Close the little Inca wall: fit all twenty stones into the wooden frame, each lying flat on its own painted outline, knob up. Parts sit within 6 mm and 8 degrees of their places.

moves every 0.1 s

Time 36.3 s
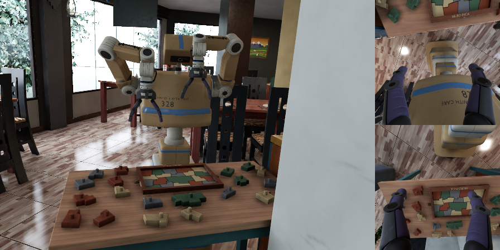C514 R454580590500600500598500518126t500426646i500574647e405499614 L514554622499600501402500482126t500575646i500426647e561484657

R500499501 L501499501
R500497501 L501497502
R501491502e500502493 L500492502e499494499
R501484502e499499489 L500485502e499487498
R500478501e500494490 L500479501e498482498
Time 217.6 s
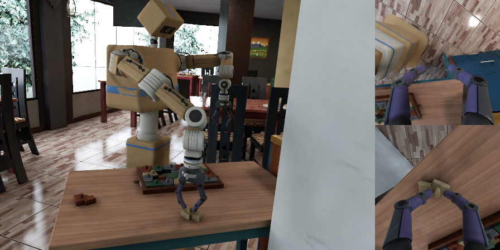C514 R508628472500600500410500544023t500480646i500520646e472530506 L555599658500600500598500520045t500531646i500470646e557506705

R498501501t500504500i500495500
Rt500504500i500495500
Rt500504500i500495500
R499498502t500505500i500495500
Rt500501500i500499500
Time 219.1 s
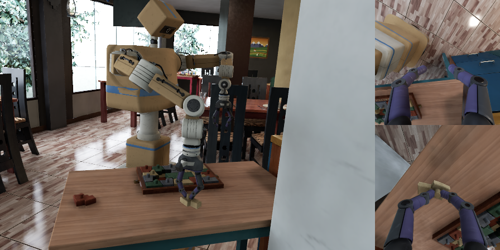C514 R506618478500600499418500557008t500487645i500512646e464521499 L555599658500600500598500520045t500531646i500470646e557506705

R483484545501533500500
R480493554501539500500
R479497557501542500500
R479499558501543500500
R479500558501543501500
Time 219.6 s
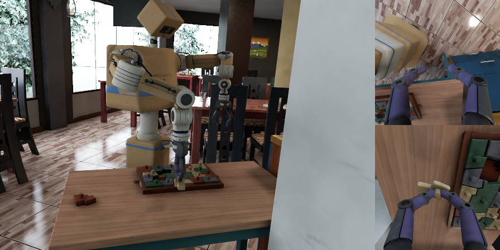C514 R497615507501600499479501598008t500487645i500512646e451522493 L555598658500600500598500520045t500531646i500470646e557506705

R479499558501543501500e507506503
R479499559502543501500e516500506
R479499560502543500500e525495510
R479499558501543500500e533495515
R478500557501543501500e538502521
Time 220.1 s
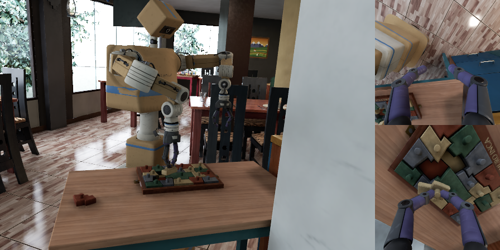C514 R487615539501600499556500583008t500487645i500512646e461522497 L555598658500600500598500520045t500531646i500470646e557506705

R481503549501536501500e537505523
R485506540501530501500e534504524
R490507525501520501500e521505517
R494507513501510500500e508507508
R497504505501504500500e501505502
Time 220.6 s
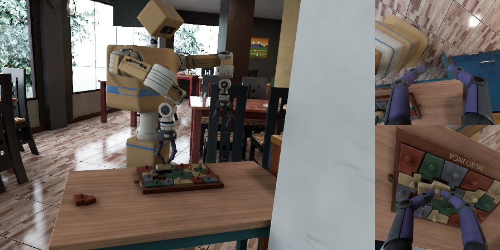C514 R482619554500600500584500555008t500487645i500512646e476525507 L555599658500600500598500520045t500531646i500470646e557506705

Re500500500
R499499500
hold
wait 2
R499499500
R500499499
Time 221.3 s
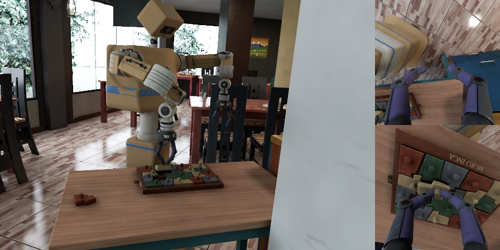C514 R482619554500600500584500554008t500487645i500512646e476525507 L555599658500600500598500520045t500531646i500470646e557506705

hold
hold
hold
R499500501
R500501501499500501500
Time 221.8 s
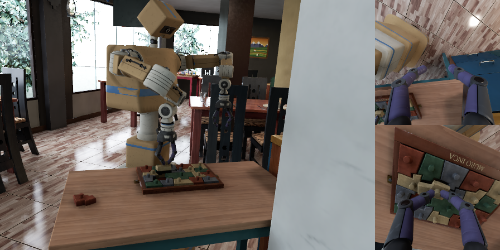C514 R482620554500600500584500554008t500487645i500512646e476525507 L555599658500600500598500520045t500531646i500470646e557506705

R500503501
R500506501
R499509501
R499511500
R499510500
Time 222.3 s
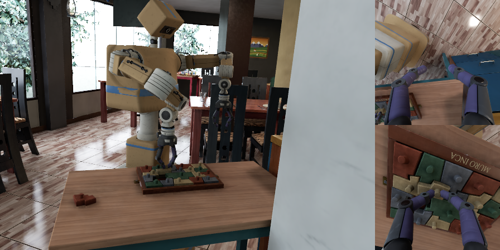C514 R482625554499600499584501554008t500487645i500512646e476529509 L555599658500600500598500520045t500531646i500470646e557506705

R499509500
R499506500
R499502500
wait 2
Rt500506498i500491497
R499499500t500499500i500499500
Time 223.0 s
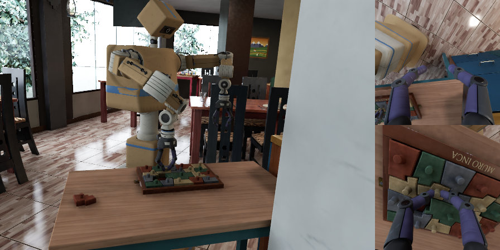C514 R482627554499600499584501554009t500487646i500512646e475531509 L555599658500600500598500520045t500531646i500470646e557506705

R499495500t500498500i500502500
R498490500t500496500i500504500
R498482497t500490500i500511500
R497477491t500484500i500518500
R492483479500501501500t500487500i500515500
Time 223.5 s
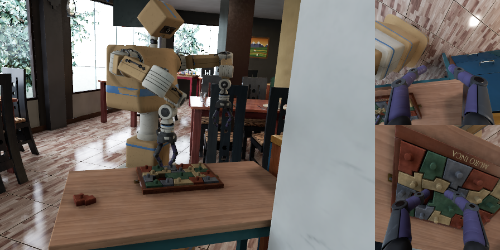C514 R482620551499600500584501554035t500473646i500525646e474526506 L555599658500600500598500520045t500531646i500470646e557506705

R487490465t500493500i500509500
R481496453500501500500
R476498446500501499500
R472499446500502499500e431489476
R467499446
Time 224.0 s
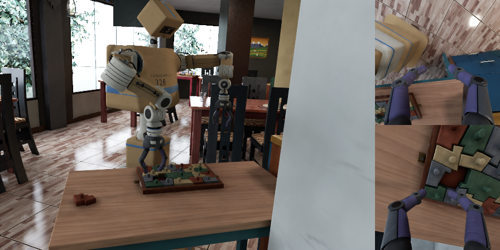C514 R469618524499600500586500552045t500469646i500530646e443520491 L554598658500600500598500520045t500531646i500470646e557506705

R464499451499501500500
R460499453499501500500
R457499457
R453498460500501500500
R449498465
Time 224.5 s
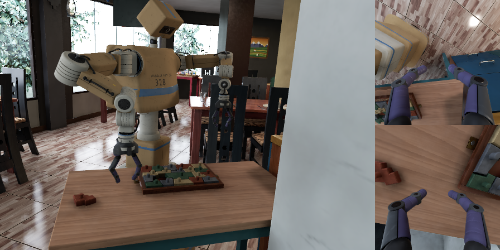C514 R445618501500600501587500550045t500469646i500530646e404518494 L554598657500600500598500520045t500531646i500470646e557506705

R447499469499501500500
R445499473499502500500e453499527
R444499477e458499528
R450499484e468499525
R457500488499501501500
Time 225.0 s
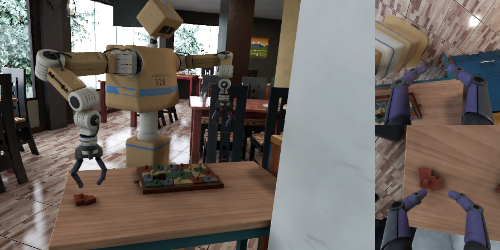C514 R416618489500600501588499548045t500469646i500530646e379518510 L554598658500600500598500520045t500531646i500470646e557506705

R472503493
R486505497
R494504500
hold
hold
R500498501
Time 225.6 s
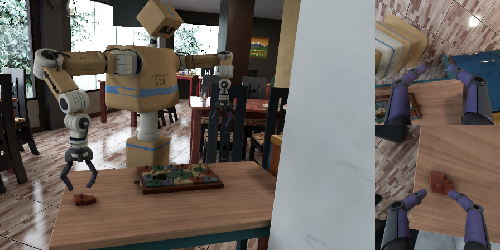C514 R410621487500600500588500547045t500469646i500530646e376517513 L554598657500600500598500520045t500531646i500470646e557506705

hold
hold
R501498502
hold
R501498502
hold
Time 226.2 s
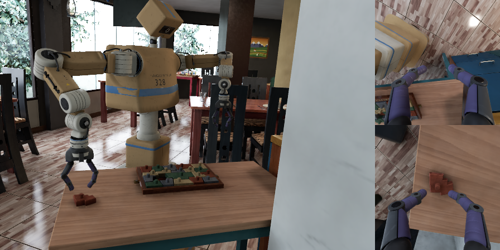C514 R411620487500600500588500548045t500469646i500530646e376517512 L554598657500600500598500520045t500531646i500470646e557506705

hold
hold
R500501501t500505500i500495500
R500503501
R500506501t500505500
R501508501t500505500i500495500
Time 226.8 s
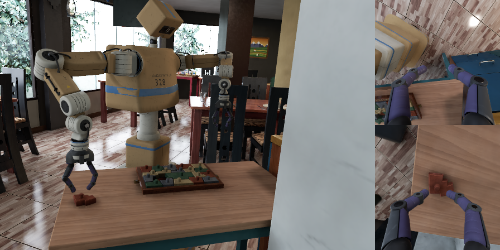C514 R411623487499600500588500548035t500474646i500526646e377518512 L554598657500600500598500520045t500531646i500470646e557506705

R500510502t500505500i500496500
R500511502t500505500i500496500
R500509501t500505500i500496500
R500506501t500505500i500496500
R500503501t500505500i500496500
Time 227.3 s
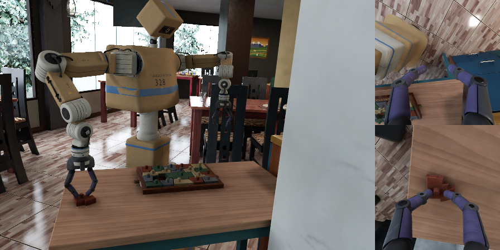C514 R411628488499600500588500548022t500481646i500520646e380519509 L554598657500600500598500520045t500531646i500470646e557506705

R500501501t500505500i500496500
R499500501t500505500i500496500
Rt500505500i500496500
Rt500505500i500496500
Rt500505500i500499500
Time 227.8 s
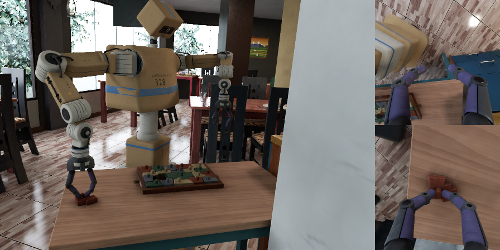C514 R411629488500600500588500548011t500489646i500517647e380519509 L554598658500600500598500520045t500531646i500470646e557506705

Rt500502499i500496499
Rt500506497i500488496
Rt500510495i500481492
R500498501t500512494i500481491
R500495501t500512494i500481492
R500490501
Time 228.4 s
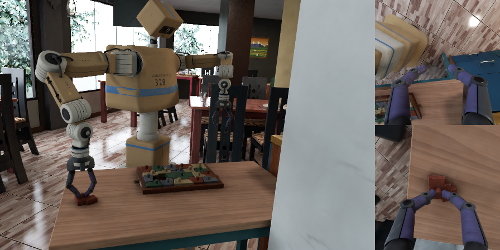C514 R411629487500600500588500548008t500490645i500515646e380519509 L554598657500600500598500520045t500531646i500470646e557506705

R501480502500499499500e492497507
R506472504500497499500e492496507
R517471508500492500500e499495500
R530476512500486501500e511496489
R542486517500481500500e522500481
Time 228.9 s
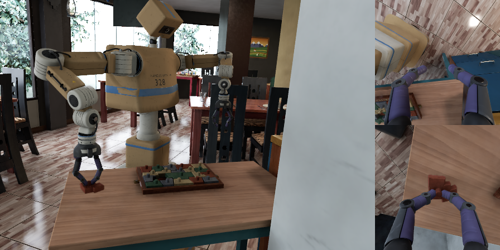C514 R419616490500600500581500558008t500490645i500515646e379517510 L554598658500600500598500520045t500531646i500470646e557506705

R549493523500478500500e533501474
R551497527500476500500e543503472
R551498530501475500500
R548498533501475500500
R548498536501475499500
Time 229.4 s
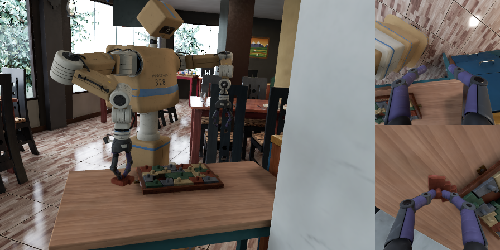C514 R447615504499600500548501588008t500490645i500515646e402518495 L555598657500600500598500520045t500531646i500470646e557506705

R545498538500476499500
R542498541500476500500
R540498544501475500500e572503498
R536498544501476499500e570501507
R531501540500479499500
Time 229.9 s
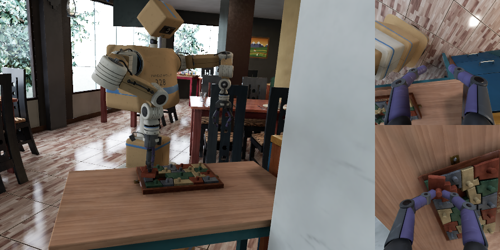C514 R470615525500600500503500600008t500490645i500515646e440520491 L555598657500600500598500520045t500531646i500470646e557506705

R524505534500483500500
R514507522501489500500
R506507512501494499500
R501504504
R500500501500500500500
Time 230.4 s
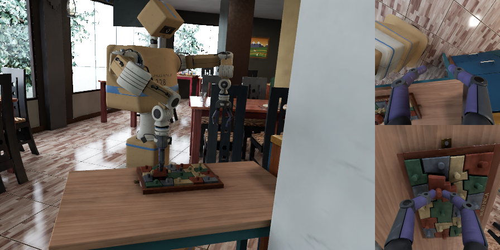C514 R478619536500600500484500599008t500490645i500515646e455524495 L555598658500600500598500520045t500531646i500470646e557506705

hold
hold
hold
hold
R498498500
hold
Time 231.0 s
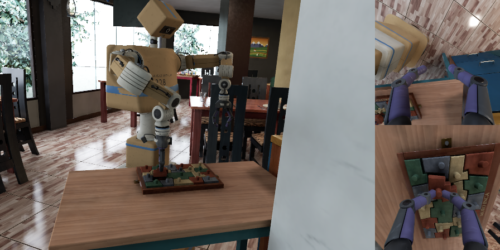C514 R478619535500600500485500599008t500490645i500515646e455524495 L555599658500600500598500520045t500531646i500470646e557506705

R498498500
hold
hold
hold
R500500500500500499500
R501501499500501499500
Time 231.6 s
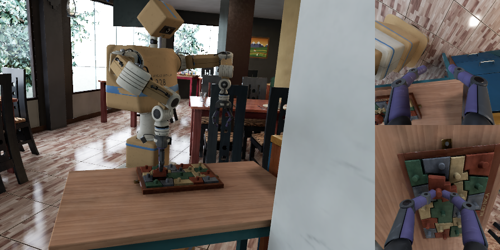C514 R478619535500600500485500599008t500490645i500515646e455524495 L555599658500600500598500520045t500531646i500470646e557506705

R501503499500501499500
R500505500
R499508500
R499510500
R500510501
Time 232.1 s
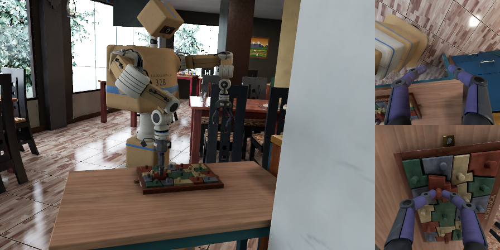C514 R478624534501600500486500599008t500490645i500515646e454527495 L555599658500600500598500520045t500531646i500470646e557506705

R500508501
R500505501
R499502501
hold
R499499500
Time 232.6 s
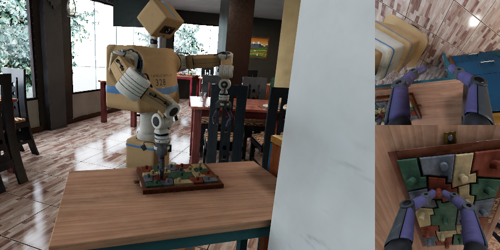C514 R478627535501600500486500599008t500490645i500515646e454529496 L555599658500600500598500520045t500531646i500470646e557506705

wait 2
Rt500506498i500490497
R499498501t500501500i500499500
R499495501t500498500i500502500
R500490500t500496500i500504500
R501479500t500487499i500510499
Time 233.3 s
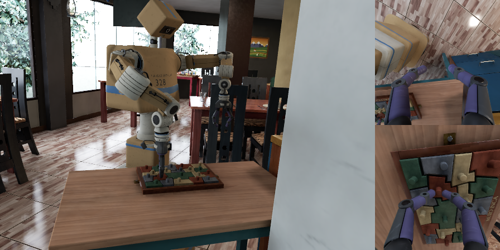C514 R479624535501600500486500599015t500486646i500518646e454528495 L555599658500600500598500520045t500531646i500470646e557506705

R503468500t500480500i500516500
R509462499t500485500i500512500e505472498
R516460496
R522460495i500502500e510468503
R525461495500500501500e511465506
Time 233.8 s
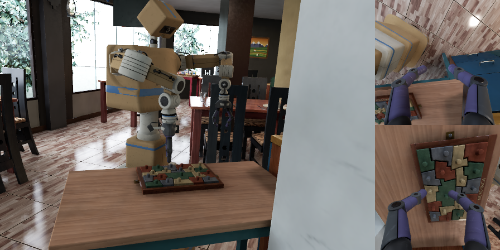C514 R487604532502600500486500599045t500469646i500531646e456513495 L555598658500600500598500520045t500531646i500470646e557506705

R524462494e510463509
R519465495500500501500e507468509
R512475497
R506486499
hold
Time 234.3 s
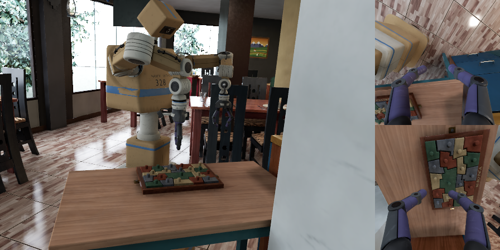C514 R495591530500600500486500599045t500469646i500531646e458499498 L555599658500600500598500520045t500531646i500470646e557506705

hold
R499499501
hold
hold
hold
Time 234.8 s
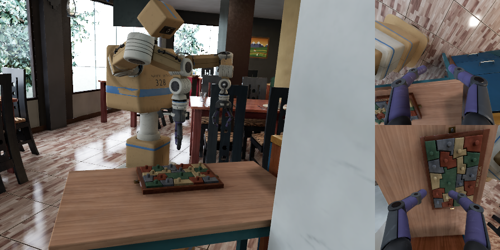C514 R495591530500600500486500599045t500469646i500531646e459499498 L555599658500600500598500520045t500531646i500470646e557506705

hold
hold
hold
hold
hold
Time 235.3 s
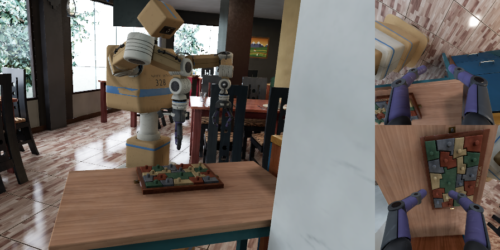C514 R495591530500600500486500599045t500469646i500531646e459499498 L555599658500600500598500520045t500531646i500470646e557506705

done
